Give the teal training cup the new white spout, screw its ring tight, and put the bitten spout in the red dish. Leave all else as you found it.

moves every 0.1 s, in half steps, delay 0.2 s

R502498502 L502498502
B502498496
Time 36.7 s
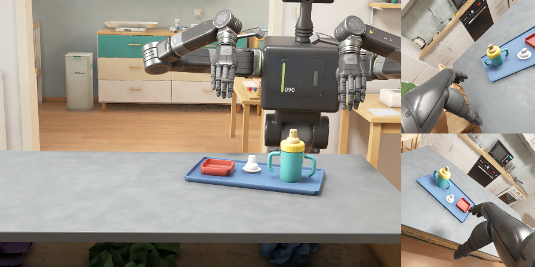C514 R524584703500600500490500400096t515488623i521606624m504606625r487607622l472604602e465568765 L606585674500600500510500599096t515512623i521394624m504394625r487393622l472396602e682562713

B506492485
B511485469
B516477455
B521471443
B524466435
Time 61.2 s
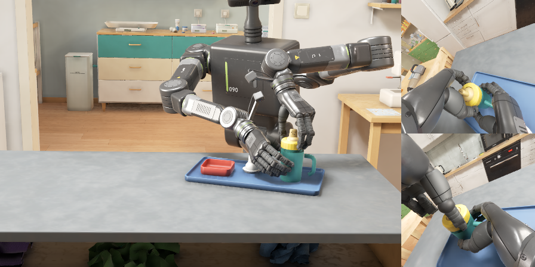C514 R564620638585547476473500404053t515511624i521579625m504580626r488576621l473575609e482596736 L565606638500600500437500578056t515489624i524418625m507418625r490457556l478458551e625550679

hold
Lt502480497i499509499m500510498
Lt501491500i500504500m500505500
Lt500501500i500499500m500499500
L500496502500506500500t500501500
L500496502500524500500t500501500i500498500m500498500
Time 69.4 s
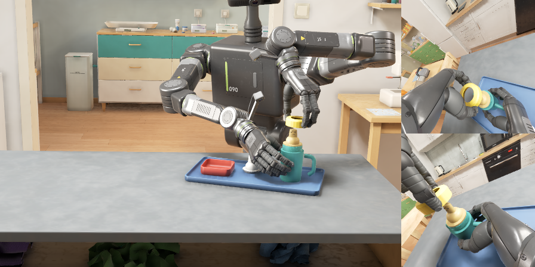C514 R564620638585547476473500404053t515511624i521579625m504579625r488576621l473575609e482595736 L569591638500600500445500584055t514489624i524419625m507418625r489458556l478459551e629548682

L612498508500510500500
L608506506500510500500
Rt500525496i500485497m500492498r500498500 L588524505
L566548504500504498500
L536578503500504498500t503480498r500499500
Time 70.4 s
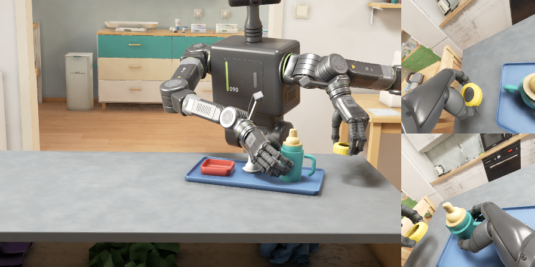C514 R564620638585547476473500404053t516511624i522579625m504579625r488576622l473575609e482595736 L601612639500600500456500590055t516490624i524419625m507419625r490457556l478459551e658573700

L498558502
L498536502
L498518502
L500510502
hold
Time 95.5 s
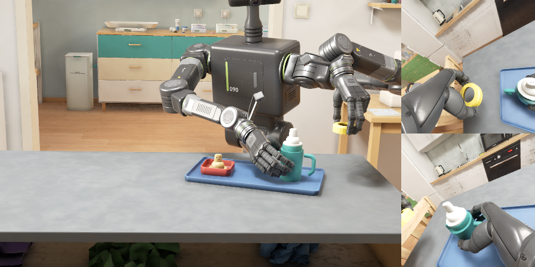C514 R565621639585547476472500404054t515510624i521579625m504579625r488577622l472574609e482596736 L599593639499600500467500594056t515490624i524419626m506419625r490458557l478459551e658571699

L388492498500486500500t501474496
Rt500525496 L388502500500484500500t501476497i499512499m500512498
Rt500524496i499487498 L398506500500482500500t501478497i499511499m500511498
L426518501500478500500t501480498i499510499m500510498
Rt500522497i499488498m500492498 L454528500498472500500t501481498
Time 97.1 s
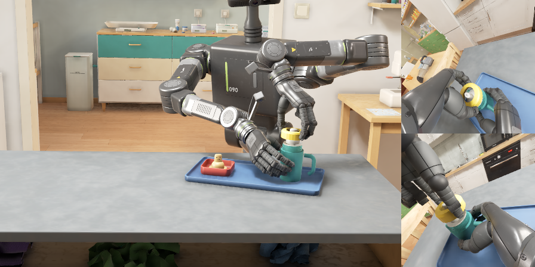C514 R565621639585547476472500404053t515511624i521578626m504579625r487576622l472574609e482596736 L565600638499600500430500572056t515490624i524419625m507419625r489457556l478458551e623550678

L500512506
L500514506t502479498
L500514504
L500512504
L500512504
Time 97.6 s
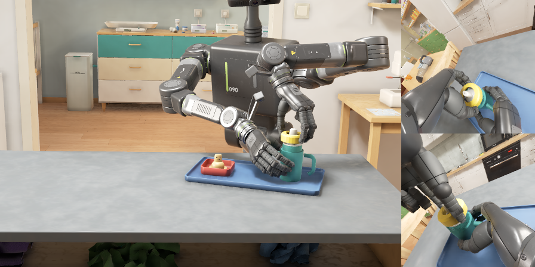C514 R565621639585547476473500404053t515511624i521578626m504579625r487576622l472574609e482596736 L565603639499600500430500572056t515490624i524419625m507419625r489457556l478458551e624551678

L500510502
L500506502t502478497i498511499m499511498
hold
Rt499522497
Lm500511498
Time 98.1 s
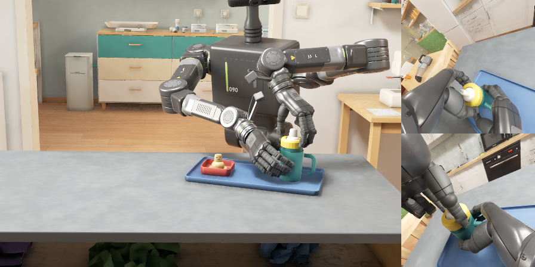C514 R565621639585547476473500404053t515511624i521578626m504579625r487576622l472574609e482596736 L566606639500600500431500572056t515490624i524419625m506419625r489457556l478458551e624552678

hold
hold
L500500502500522500500t501478497
L500500502500548500500
L500500502500580500500e569520529
L500500502500602500500
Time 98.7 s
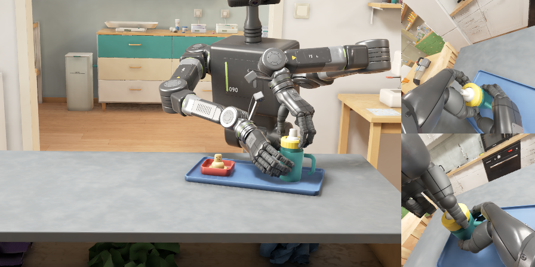C514 R565621639585547476473500404053t515511624i521578626m504579625r487576622l472574609e482596736 L566606639500600500437500578056t515490624i523419625m506420625r489457556l478458551e625552678

L500500504500616500500
L502500504498618500500
L502500504498616500500t499477497
L500500504500612502500
L500500502500608502500
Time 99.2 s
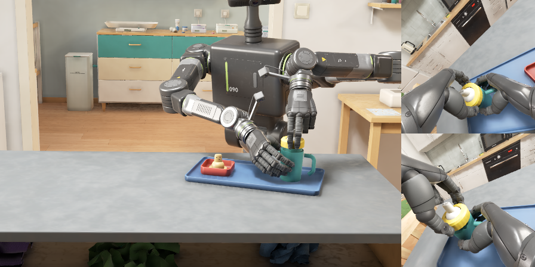C514 R565621639585547476472500404053t515511624i521578626m504579625r487576622l472574609e482596736 L566606639500600500520500598055t516490624i523419626m506420625r489457556l478458551e644561687

L502500502500604502500e517514517
L502500502498600500500
L502500502500600500500
L502500502500600500500
Re500500500 L502500500500604500500t499479497e457482464
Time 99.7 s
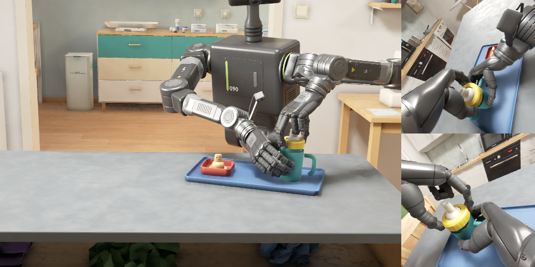C514 R565621639585547476472500404053t515511624i521578625m504579625r487576622l472574609e482595736 L565606639501600500589500546055t515490624i523419626m506419626r489457556l478458551e651567692

L502500500500610500500
L502500502500614500500
L500502502502618500500e408482442
L500502502500620500500
L500500500500620498500
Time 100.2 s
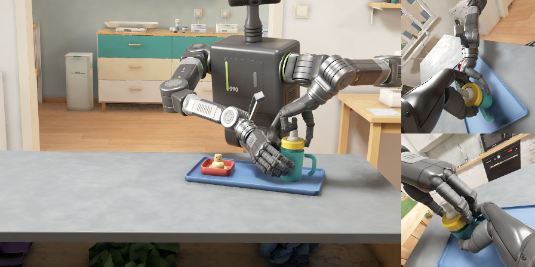C514 R565621639585547476472500404053t515511624i521578625m504579625r487576622l472574609e482595736 L566606639500600499591500459055t515489624i523419626m506419626r489457556l478458551e640563684

L500502500500620498500e390490458
L500502502500620498500
L500502502500608498500e411460485
Re502502498 L500502502500596498500e420438497
L500500500498584498500e432430507
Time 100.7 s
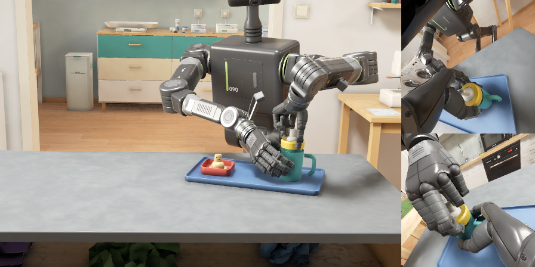C514 R565621638585547476472500404053t515511624i521578625m504579625r487576622l472574609e482595736 L565606639499600500514500401055t514490624i523419626m506419626r489457556l478458551e615560673

L500500500498574498500t499478497m501512497e448450508
L500500502498562498500
L500500502500538500500e480484503
hold
hold
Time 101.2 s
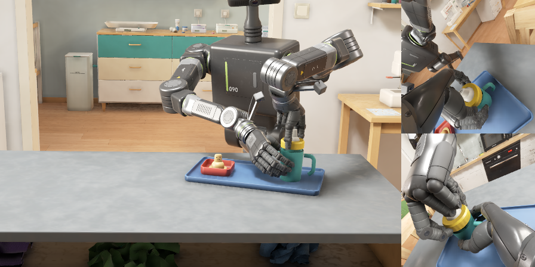C514 R565621638585547476472500404053t515511624i521578625m504579625r487576622l472574609e482596736 L566606639500600500453500412055t513490624i523419626m506419625r489457556l478458551e601548673

L500500502t502478497
Li499511499m500512498
Lt501490499i500505499m500506499
Lt499500500i500499500m500500501
Lt500501500m500499500
L500500502498498500500t500501500i500498500m500498500
L500498502498484500500t500502500i500498500m500498499
L500496502500462500500t500503500i500497500m500497500e512520492
L500498502500432500500t501506500i500493500m500493500r500502503l500500502e534538491
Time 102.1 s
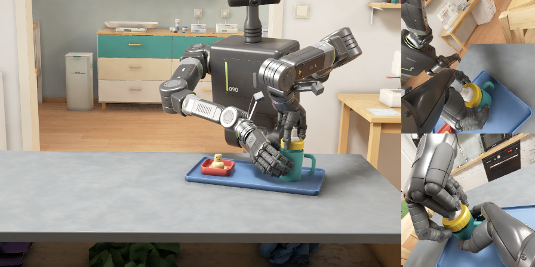C514 R565621638585547476472500404053t515511624i521578625m504579625r487576622l472574609e482596736 L566607639500600500453500412061t513492624i524416625m506416625r489457556l478458551e600546674

L500500504500406500500t501504500r500502506l501502505
L500498504500388500500t502502500r501502506l501503504e572532503
L500496504500380500500m500499500r500500502l501502504e594532514
L500496502500380500500r500500502l500500503
L500496502500380502500r500500502
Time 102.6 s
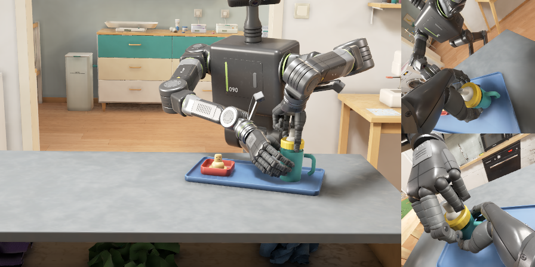C514 R565621638585547476472500404053t515511624i521578625m504579625r487576622l472574609e482596736 L566607639501600500529500404072t515497624i524410625m506409625r490460562l479461556e615554674

L500496504498380502500l500500502e614534544
L500496504498380502500r500500502
L500494502498382502500r500500502
L498494502498388502500
L496496504498392502500e564520550
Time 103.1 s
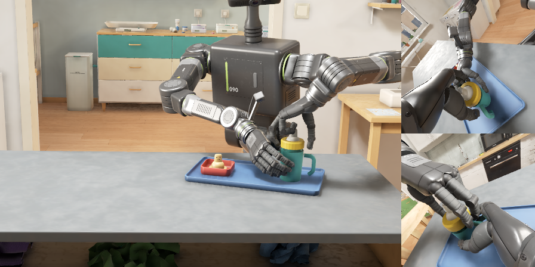C514 R565621639585547476472500404053t515511624i521578625m504579625r487576622l472574609e482596736 L566607639501600500597499475072t515497624i524410625m506409625r490460565l478461559e641561685

L496496504498398502500
L496496504498402502500
Rm500492498r501497499 L498498504500406502500
L498498504500406502500
L500496502500402500500
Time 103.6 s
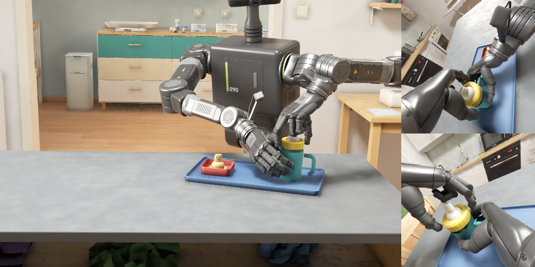C514 R565621639585547476473500404053t515511624i521578625m504579625r488576622l472574609e482596736 L566607639500600500582500558072t515497624i524410625m506409625r490460566l478461559e651565693

L498496502500396500500e473486475
L498496502500390500500
L498498502500386500500
L498498500498382498500e416448449
L498498502500380498500e402442450
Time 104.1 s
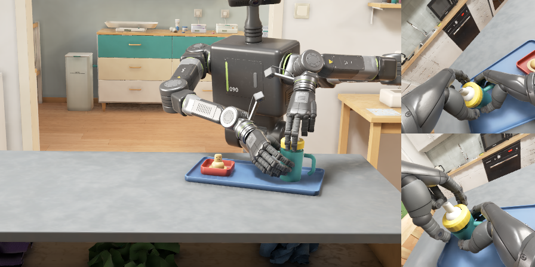C514 R565621639585547476473500404053t515511624i521578625m504579625r488576621l472574609e482596736 L566607639499600501516500599072t515497624i524410625m506409625r490460566l478461559e647563689

L500498502500386498500e400446458
L500498502500406498500
L500498504500432498500
L500498504502464498500
hold
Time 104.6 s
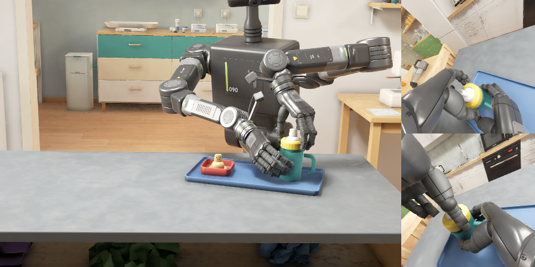C514 R565621639585547476473500404053t515511624i521578625m504579625r488576621l472574609e482596736 L566607639499600499433500574072t515497624i524410625m506409625r490460566l478461559e626551679

hold
Lt500498500i500501500m500501500
Rt500523497i500488498r500498500 Lt500492500i500507500m500507500
L498496504500502500500t500494500i500511500m500511500
Lt500495500i500505500m500505500
Lt500501500i500504500m500505500
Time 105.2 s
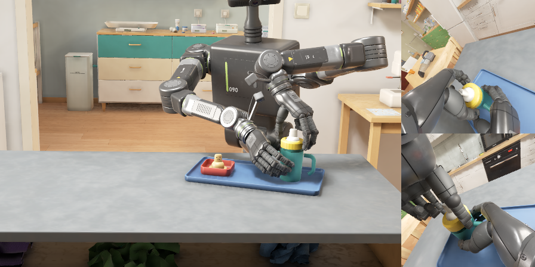C514 R565621639585547476472500404053t515511624i521578625m504579625r488576621l472574609e482596736 L566607639500600500426500567067t515494624i524412625m506412625r490460566l478461559e622550677

L500496502500506500500t501484499i499507499m500507498r500500499l501500499
L500496502500524500500t502467494i499515498m500515496r500500497l501500498
L500496504500548500500t503455488i498520496m499520494l501500497e541506516
L500496504500580500500t502460490i498518497m499518495r500500497
L500496504500604500500t501463491i498519497r500500497l500500498
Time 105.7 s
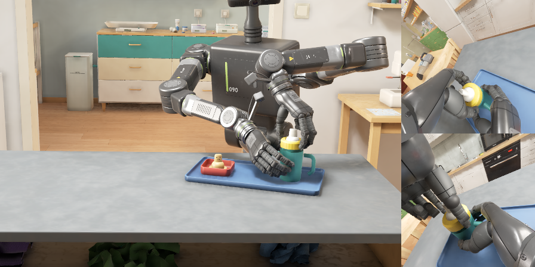C514 R564621639585547476472500404053t515511624i521578625m504579625r488577621l472574609e482596736 L565607639500600500430500572056t516490624i524419625m506419625r490460564l479461558e623551678

L500498502498616500500t500469494i499516498m500515497r500500497l500500498
L500496502498620502500t500476496i500512499m501512498r500500497l500499498e594554554
L500496502498614502500t499482498i500509500m501509499r500499497l500499498
L500498502498610500500t498488499i500506500m501507499l500499498
L500498502498602500500t498491499i499505499m500506499r500499498l500499498
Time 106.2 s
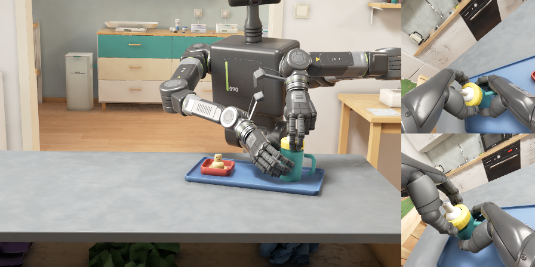C514 R565621639585547476472500404053t515511624i521578625m504579625r488576621l472574609e482596736 L565607639500600501516499599055t516489624i524419625m506418625r490460559l479460554e646562689

L500498502500598502500t499490499i499506499l500499498
L500498502500596502500t500484498i499508499m500509498r500499499
L502498502500596502500t500476497i499512499m500512497
L502496502500596500500t501474496i499513499m500513497r499499499
L500498502500602500500r499499499
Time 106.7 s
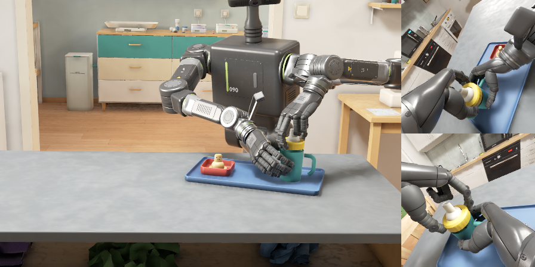C514 R565621639585547476472500404053t515511624i521578625m504579625r488576621l472574609e482596736 L565607639500600500581500559056t515490624i524419625m506418625r490459557l478458551e651567693

L500498502502608500500t500476496
L500498502502614500500
L500498502502618500500t500477497r500499500e412480443
L498498502500620500500
L498498502500620500500t500479497i499512499m500512498
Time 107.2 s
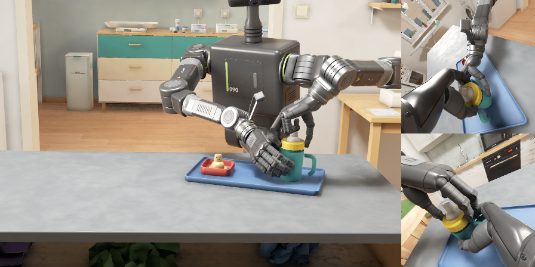C514 R565621638585547476472500404053t515511624i521578625m504579625r488576621l472574609e482596736 L566607639500600499594500466055t515489624i524419625m506418625r490458556l478458551e637563682

L500500502502622498500i499511499e388484456
L500498502502620498500t500480497m500511498
L498498502500612498500e405472478
L498500504500598498500e420452491
Re502498500 L500498504500588498500e428434503
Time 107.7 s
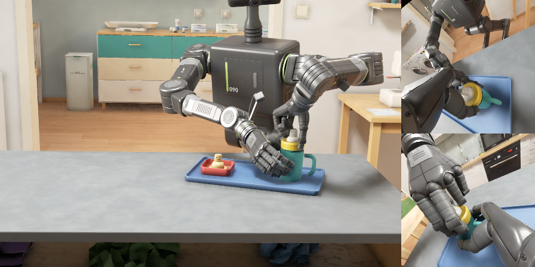C514 R565621638585547476472500404053t515511624i521578625m504579625r488576621l472574609e482596736 L565607639499600500520500402055t515489624i524419625m507418625r490457556l478458551e613559672

L500498502500578498500e438444506
L500498502500568498500e454460506
L500498502498546498500
L500498502498522498500
hold
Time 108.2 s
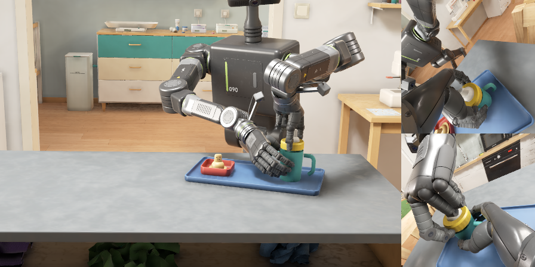C514 R564621638585547476472500404053t515511624i521578625m504579625r488576622l472574609e482596736 L565607639499600500459500409055t515489624i524419625m507418625r490457556l478458551e601548673

L500498502500500500500
hold
Lt501486499i499507500m500508499
Lt500497500i500502500m500502500
Lt500501500i500499500m500499500
L500498502500498500500t500501500i500499500m500499500
L500498502500492500500t500502500i500498500m500498500
L500498504500472500500t500502500i500498500m500498500
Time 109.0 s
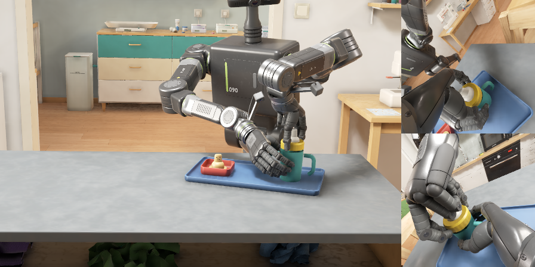C514 R565621638585547476472500404053t515511624i521578625m504579625r488576622l472574609e482596736 L565607639500600500450500413059t515491624i524417626m506416626r490457556l478458551e600547674

L500498504498446500500t500506500i500493500m500493500r500501502l500501501e522522493
L500498504498416500500m500494500r500500504l500501503e548534496
L502496502500394500500i499496500r500501504l500501503
L502498502500382502500l501501505
L500496504500380502500r500503504e601534518
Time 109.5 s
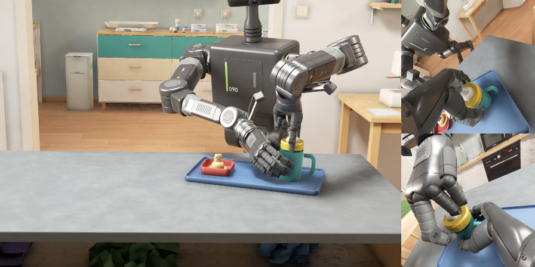C514 R564621638585547476472500404053t515511624i521578625m504579625r488576622l472574609e482595736 L565607639500600499491499400071t515496624i524410626m507410626r490457559l478459553e605551673

L498496504500380502500r500502504l500500503
L500496502500380502500m500501500r500501504l500500502
L500494502500380502500
L500494504500382502500e598518556
L498496504498386502500r500500501l501500501
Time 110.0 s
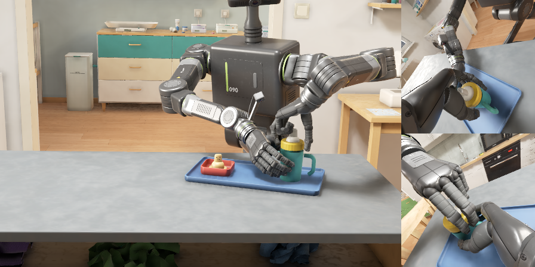C514 R565621638585547476472500404053t515511624i521578625m504579625r488576622l472574609e481596736 L566607639501600500586499449072t515497624i523410626m507410626r490460565l478460558e634559681

L496498504498390502500
L498498504498398502500l500501501
L498496504500404502500
L498496504500406500500
L498496504500406500500
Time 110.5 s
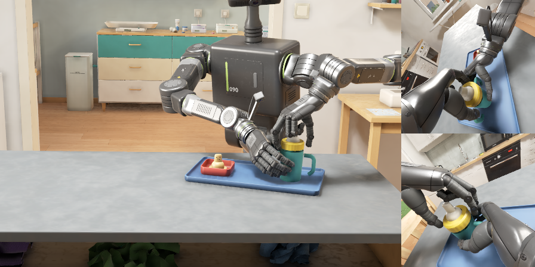C514 R565621639585547476473500404053t515511624i521578625m504579625r488576622l472574609e482595736 L566607639500600500596500529072t515497624i523410626m507410626r490460566l479461560e649563691

L498496502498404500500e498502496
L498496502498400500500
L498498502500394500500
L498496502500388500500
L498498502500382500500
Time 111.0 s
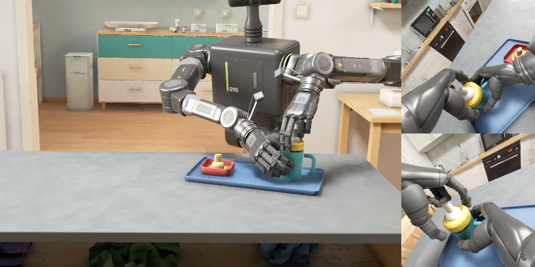C514 R565621639585547476473500404053t515511624i521578625m504579625r488576622l472574609e482595736 L566607639500600500535500594072t515497624i523410626m507410626r490460566l478461560e648563690

L498498502500380498500
L500498500500380498500e398448452
L500498502500396498500
L500496504500418498500
L500498504502450498500
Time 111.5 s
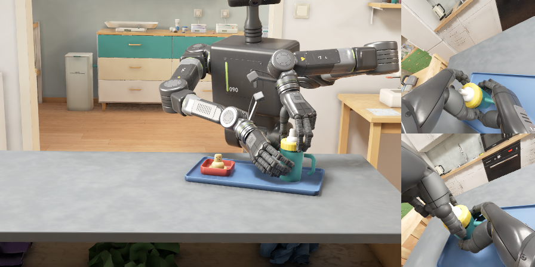C514 R564621639585547476473500404053t515511624i521578625m504579625r488576622l472574609e482595736 L565607639499600499442500582072t515497624i523410626m507410626r490460566l478461560e627552679

hold
hold
hold
Lt500496500i500503500m500504500
Lt500490500i500508500m500509500
Lt501496500i500501500m500502499
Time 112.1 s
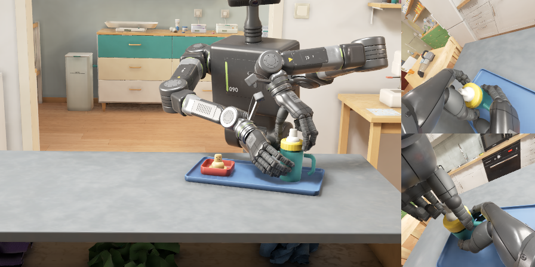C514 R565621639585547476472500404053t515511624i521578625m504579625r488576622l472574609e482595736 L565607639500600500426500567072t515497624i523410626m507410626r490460566l478461560e622551677

L500498502t501482499i500508500m500508499r500499498l501499498
L500498502500502500500t500501500i500503500m500504500r500499500l501500500
Rt499524497i498487498m501491498 L500498502498506500500i500504499m500501500r500500501
L500498502498524500500t501484499i500505500m500506499r500500499l500500499
L500498502500548500500t503465494i499512499m499513497r500500497l500500497e539506515
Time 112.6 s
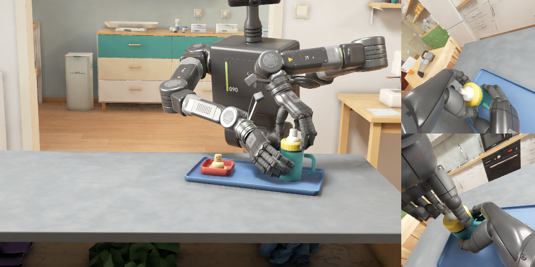C514 R565621639585547476472500404053t515511624i521578625m504579625r488576622l472574609e482595736 L565607639500600500426500567058t515490624i524417626m506417625r490459565l479461559e622551677

L500496502500580500500t504453486i498520497m499520494
L500498502500606500500t503457488m500520495r500500497l501500497
L502498502500620500500t502460489i499520497r500500497e602550550
L502498502498620500500t501466492i499517498m500517496l501499498
L500498502498616500500t501472494i499514498m500514497r500500497l500499498
